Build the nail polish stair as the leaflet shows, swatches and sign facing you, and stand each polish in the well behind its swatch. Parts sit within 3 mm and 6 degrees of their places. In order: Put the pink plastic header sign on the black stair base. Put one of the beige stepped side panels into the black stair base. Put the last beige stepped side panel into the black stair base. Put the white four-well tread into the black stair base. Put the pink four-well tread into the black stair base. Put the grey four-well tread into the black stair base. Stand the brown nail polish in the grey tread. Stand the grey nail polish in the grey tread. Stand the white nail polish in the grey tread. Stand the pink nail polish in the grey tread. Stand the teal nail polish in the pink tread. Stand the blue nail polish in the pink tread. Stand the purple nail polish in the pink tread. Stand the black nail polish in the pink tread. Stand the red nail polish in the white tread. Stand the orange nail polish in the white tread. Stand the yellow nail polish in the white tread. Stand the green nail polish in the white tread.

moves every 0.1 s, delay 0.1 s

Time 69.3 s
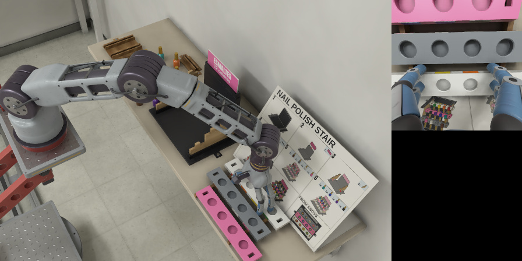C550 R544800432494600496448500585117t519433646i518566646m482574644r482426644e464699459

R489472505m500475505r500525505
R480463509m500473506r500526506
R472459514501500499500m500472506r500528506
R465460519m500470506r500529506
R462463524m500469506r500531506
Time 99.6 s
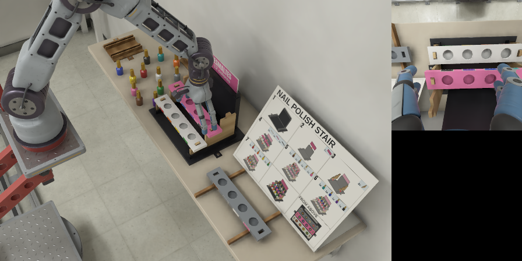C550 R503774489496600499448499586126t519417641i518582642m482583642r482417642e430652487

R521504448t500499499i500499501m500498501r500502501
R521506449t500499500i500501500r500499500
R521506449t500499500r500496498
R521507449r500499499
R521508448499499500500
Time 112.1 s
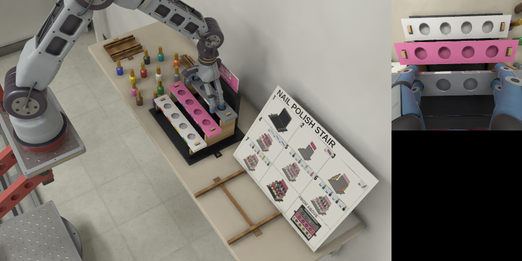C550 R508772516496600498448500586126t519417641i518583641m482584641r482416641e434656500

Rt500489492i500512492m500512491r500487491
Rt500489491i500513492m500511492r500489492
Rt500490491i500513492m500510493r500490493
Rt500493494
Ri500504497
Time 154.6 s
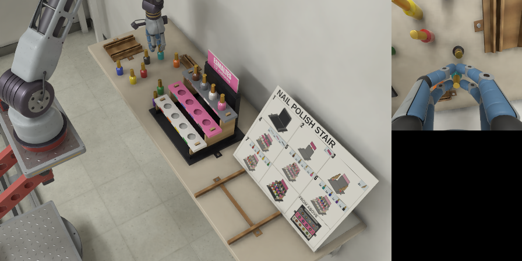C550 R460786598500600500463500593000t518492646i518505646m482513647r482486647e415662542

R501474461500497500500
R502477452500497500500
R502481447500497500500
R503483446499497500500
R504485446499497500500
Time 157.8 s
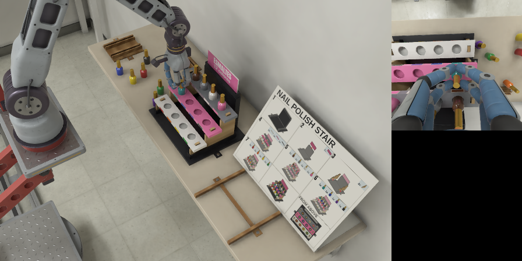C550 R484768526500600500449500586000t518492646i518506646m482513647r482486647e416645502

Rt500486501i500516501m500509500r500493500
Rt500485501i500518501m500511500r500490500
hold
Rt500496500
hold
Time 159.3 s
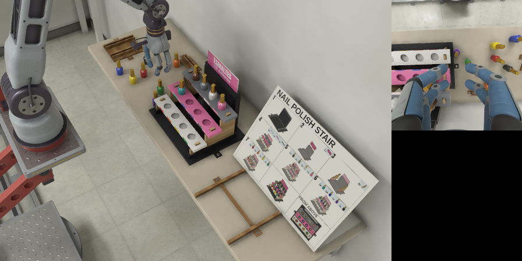C550 R463763543500600500449500586032t518476647i518524647m482524646r482476647e401640505

R456514534
R457514534501499500500
R457514534
R457515534
R458516534
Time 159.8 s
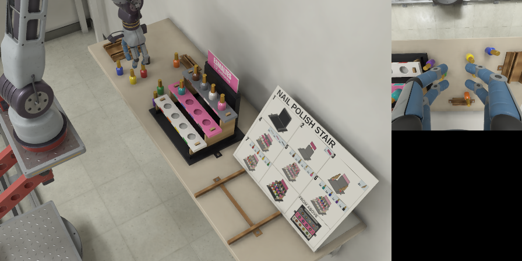C550 R441770561501600500448500586032t518476647i518524647m482524646r482476647e395640512

R458517534
R459518533
R462519531
R470520524
R482520515
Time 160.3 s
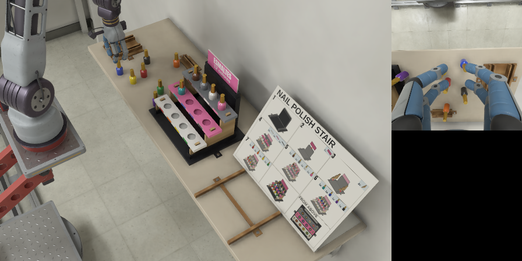C550 R422779577500600500448500586032t518476647i518524647m482524646r482476647e392643525

R492516507
R497510502
R499504501
hold
hold
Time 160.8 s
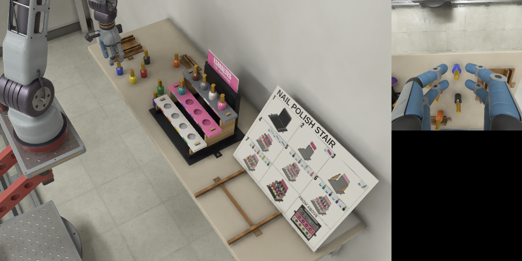C550 R420784579500600500448500586032t518476647i518524647m482524646r482476647e393645529

hold
R500505500t500504500i500497500m500497500r500504500
R500510499t500505500i500495500m500495500r500505500
R499516499t500505500r500505500
R499517500t500505500i500495500m500495500r500505500
R500514500t500505500i500495500m500495500r500505500
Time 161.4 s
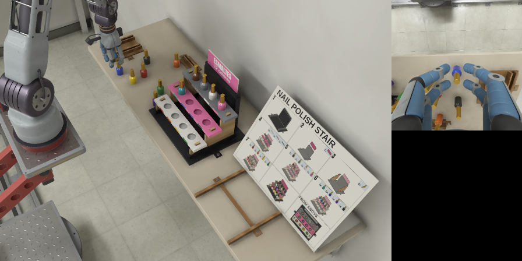C550 R419790579500600500448500586022t518482647i518519647m482519646r482481647e395648533

R500507500t500505500i500495500r500505500
Rt500505500i500495500m500495500r500505500
Rt500505500i500495500m500495500r500505500
Rt500505500i500495500m500495500r500505500
Rt500505500i500495500m500501500r500500499
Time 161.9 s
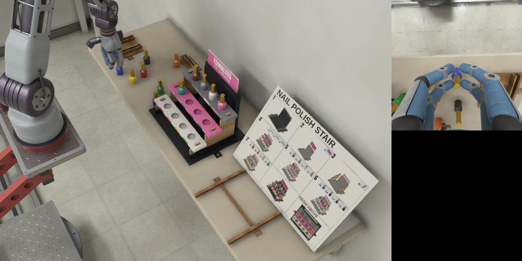C550 R419791579500600500448500586006t518490647i518512647m482514647r482486647e396648534

Rt500505500i500495500m500501500r500500499
Rt500505500i500495500
Rt500503500i500495500
Rt500503498i500495497m500493497r500506498
Rm500493498
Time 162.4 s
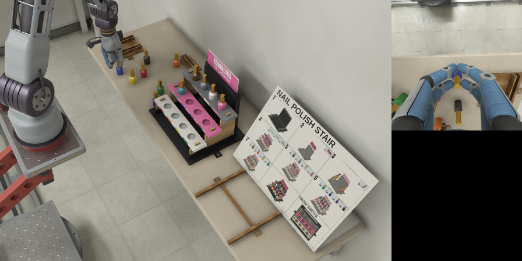C550 R419791579500600500448500586000t518494647i518507647m482515647r482486647e396648534

Ri500496497m500494498
hold
Rt500502499
R500497500
R500492500
R502484494
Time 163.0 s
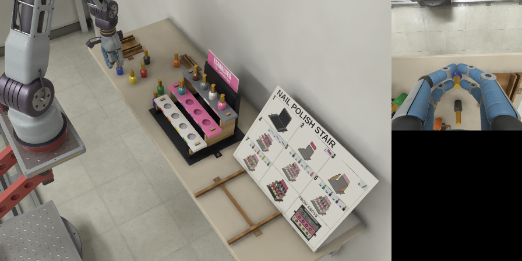C550 R419791579500600500448500586000t518494646i518507646m482514646r482486646e395648533

R504476484
R508472471
R511472460
R514476452
R514480448
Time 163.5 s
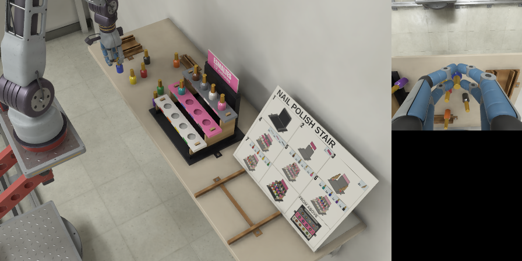C550 R423779566500600501448499586000t518494646i518507646m482514646r482486646e391640515

R516483448
R519483448
R525483451
R531483455
R537483460
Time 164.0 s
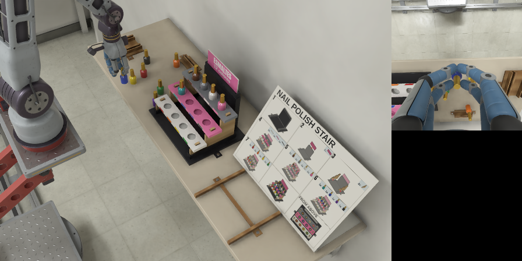C550 R433769540500600501448499586000t518494646i518507646m482514646r482486646e385635498

R543484466
R548485472
R552486478
R554486481
R555487483
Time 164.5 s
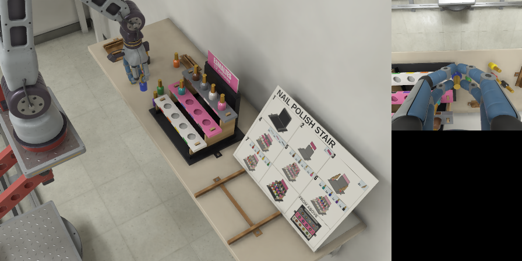C550 R455762525499600501448499586000t518494646i518507646m482514646r482486646e392636495

R555488484
R556489485
R554494485
R551501485
R539509488
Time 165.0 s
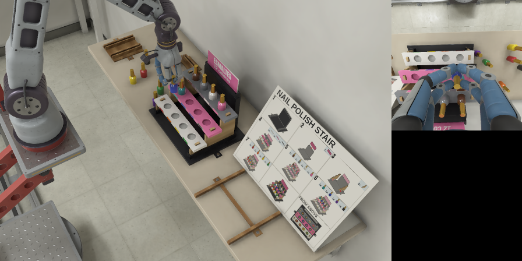C550 R482757517499600501448499586000t518494646i518507646m482514646r482486646e409641496

R524516493
R510516498
R503511500
R500505500
hold
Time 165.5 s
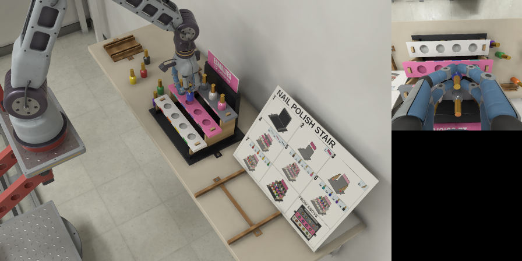C550 R491763514500600500448500586000t518494646i518507646m482514646r482486646e417645496

hold
hold
hold
R500502500
R499505500
R499508500
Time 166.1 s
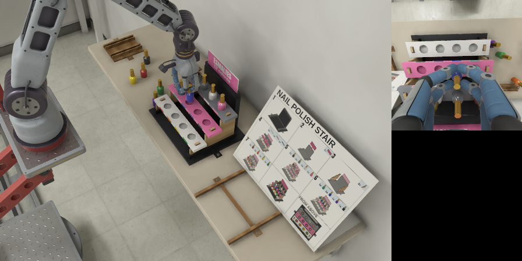C550 R491764514500600500448500586000t518494646i518507646m482514646r482486646e417645496

R500509500
R500510500
R500509500
R500507500
hold
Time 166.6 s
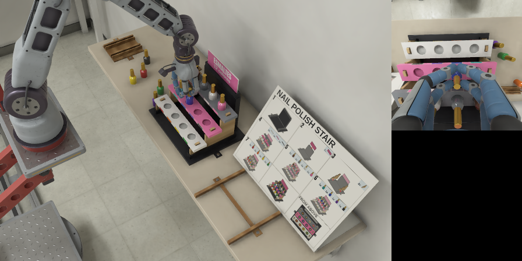C550 R491768514500600500448500586000t518494646i518507646m482514646r482486646e419646497

hold
hold
Rt500500499i500498499m500496499r500504499
R499499500t500493500i500505500m500502499r500498499
Rt500485501i500514501m500508500r500492500
Rt500484501i500516501m500510500r500490500
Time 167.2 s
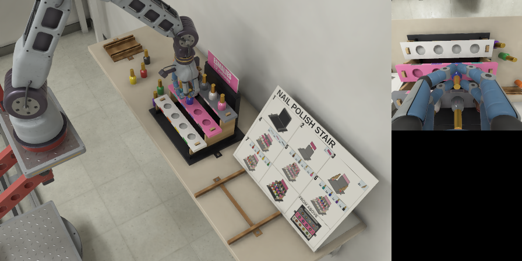C550 R491769514500600500448500586003t518490646i518509646m482515646r482485646e419646497

hold
Rt500495500
hold
R501497500
R500492500
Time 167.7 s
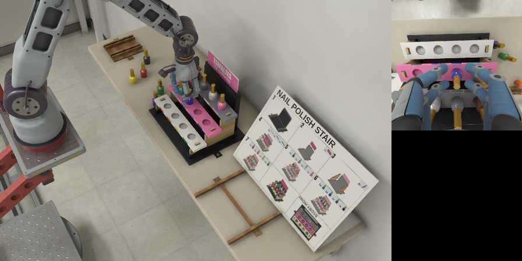C550 R491768514500600500448500586031t518476647i518524647m482524646r482476646e419646497

R498484501500502500500
R495478504500505500500
R489479509500510500500
R481488514500516500500
R475498518500519500500
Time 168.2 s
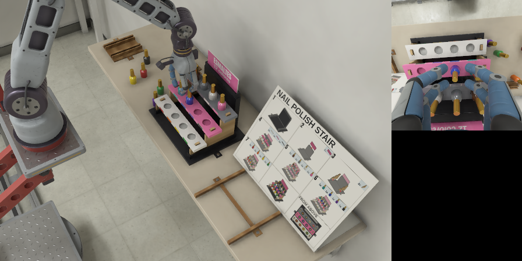C550 R488760516500600500457500590032t518476647i518524647m482524646r482476647e412642497

R474504520500520500500
R474507520500520500500
R475509520500520501500
R475510519500520501500
R476511519501520500500
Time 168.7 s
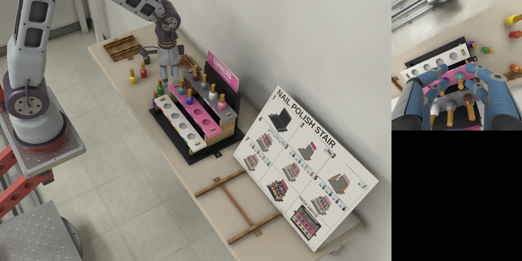C550 R475763526500600500491500600032t518476647i518524647m482524646r482476647e406641500

R475512518501520500500
R476515518500520500500
R478518518500520500500
R480521516500520500500
R483523513500519501500
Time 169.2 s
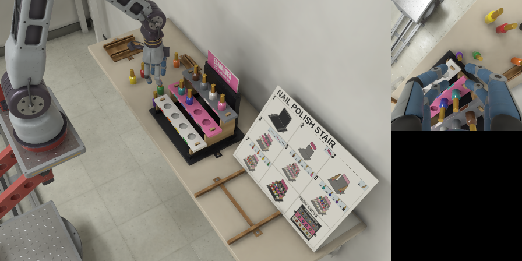C550 R464770536501600500525500597032t518476647i518524647m482524646r482476647e404641504

R487524510500518501500
R491525507501514500500
R495523504501509500500
R498519501
R500511500500501500500
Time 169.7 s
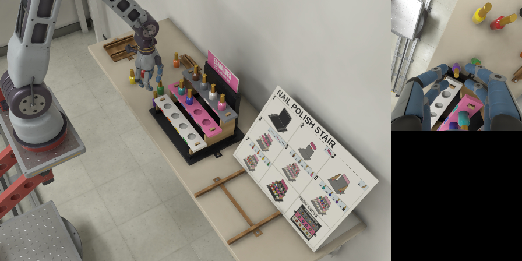C550 R458782540500600500548500588032t518476647i518524647m482524646r482476647e410644510

R500505500
hold
R500500500
hold
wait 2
R501505499t500504500i500496500m500497500r500503500
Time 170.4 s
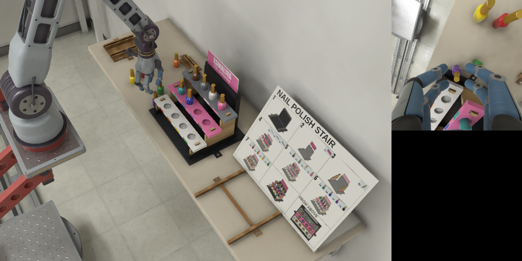C550 R458784540500600500548500588032t518476647i518524647m482524646r482476647e411645510

R502510498t500506500i500495500m500495500r500505500
R502516498i500495500
R501517498t500506500i500495500m500495500r500505500
R501513499t500506500i500495500m500495500r500505500
R500507499t500506500i500495500m500495500r500505500
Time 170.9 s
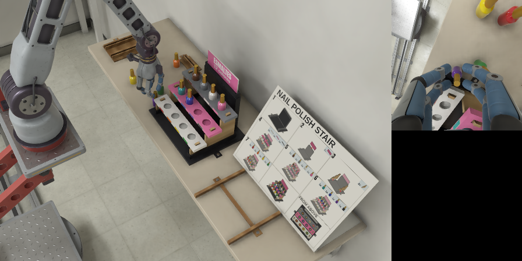C550 R459791539500600500548500588016t518485647i518517647m482518647r482482647e416648513

Rt500506500i500494500m500495500r500505500
Rt500505500i500494500m500495500r500505500
Rt500506500i500494500m500495500r500505500
Rt500506500i500494500m500500499r500500499
Ri500494500r500500499
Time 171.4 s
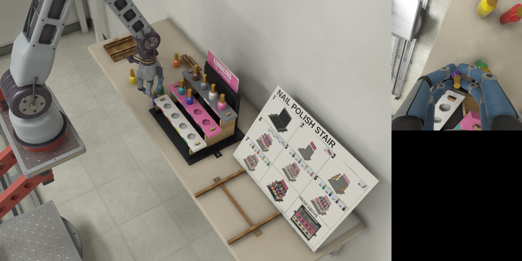C550 R459791539500600500548500588000t518494647i518509647m482514647r482486647e416648513

Rt500502498i500497498m500495498r500505498
Rt500505496i500491495m500488496r500512496
Rt500503498i500496497m500492498r500508498
Ri500496498
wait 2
R500495500
R500488500500499500500
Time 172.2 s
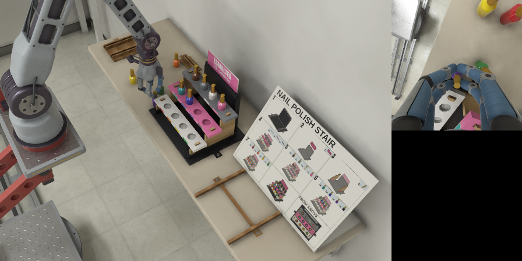C550 R459791539500600500548500588000t518495646i518507646m482513647r482487647e416648513

R501478500500495500500
R502470500500490500500
R505462497500485500500
R508459492500482500500
R514464483500480500500
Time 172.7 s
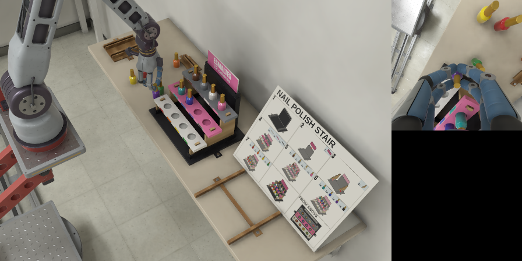C550 R460777538500600500534500594000t518495646i518507646m482513647r482487647e406642506

R520470475500480500500t500502499i500497499
R524476469500481500500
R525479467500481500500
R526483466499480500500i500496498
R527484465499480500500
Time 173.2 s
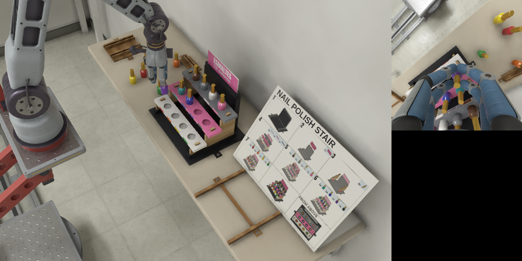C550 R471764524500600501500499600000t518495646i518508646m482513647r482487647e403639497

R528486466499481500500
R529487467500481500500
R533490470500480500500
R536493473500481500500
R538501480499482499500
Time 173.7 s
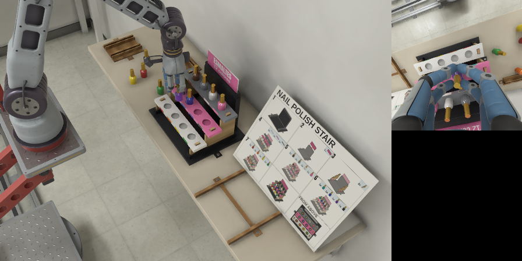C550 R486757507499600501466499594000t518495646i518507646m482513647r482487647e410641492

R535507486499484499500
R525514493499488499500
R514516496500494500500
R505512499
R502507500
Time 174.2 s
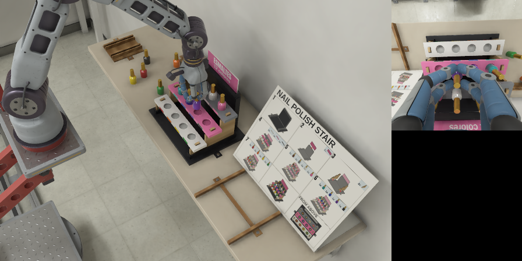C550 R499762502499600500448499585000t518495646i518507646m482513647r482487647e421647492

Ri500497499
R500501500
hold
hold
R500504500
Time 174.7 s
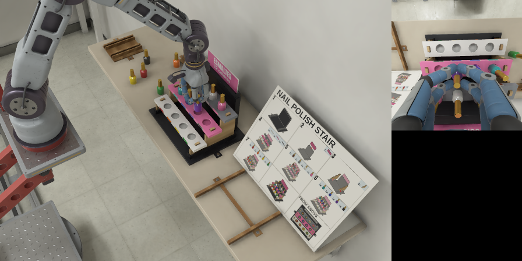C550 R499763502500600500448500586000t518495646i518508646m482513647r482487647e421647492

R500508500
R500511501
R499511501
R499509500
R500506500
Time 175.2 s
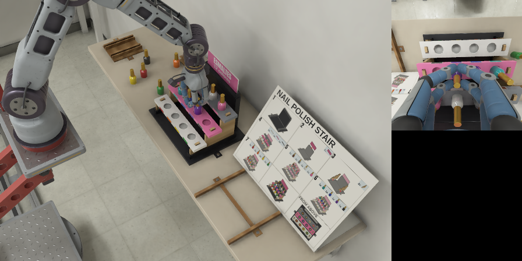C550 R499768502500600500448500586000t518495646i518508646m482513647r482487647e424648492

hold
R500501500
hold
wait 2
R500500500t500500499i500498499m500495498r500505498
R500499500t500492500i500506500m500501499r500499499
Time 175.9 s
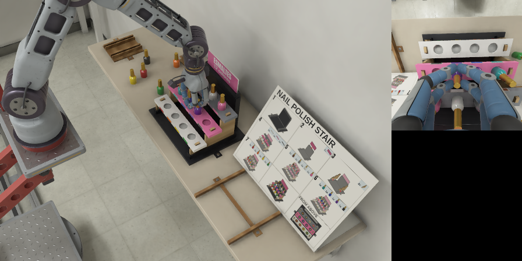C550 R499769502500600500448500586000t518495646i518508646m482513647r482487647e424648492

Rt500485501i500513501m500508500r500492500
Rt500484501i500516501m500510500r500489500
Rt500489500m500509500
Rm500505500
Rr500498500
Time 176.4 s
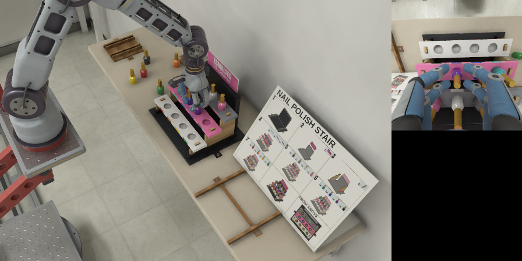C550 R499768502500600500448500586030t518477647i518523647m482523646r482477647e424648492

R500497500
R500492500
R498483504
R494475510
R487475522
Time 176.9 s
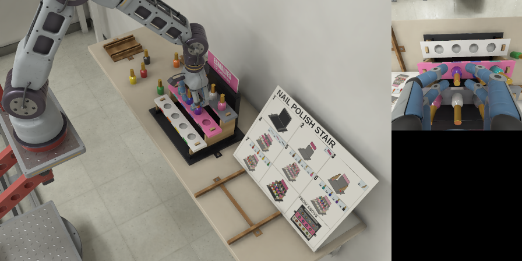C550 R498764503500600500448500586032t518476646i518524647m482524646r482476647e420646493

R480484536
R474496547
R471503550
R471506549
R471508549
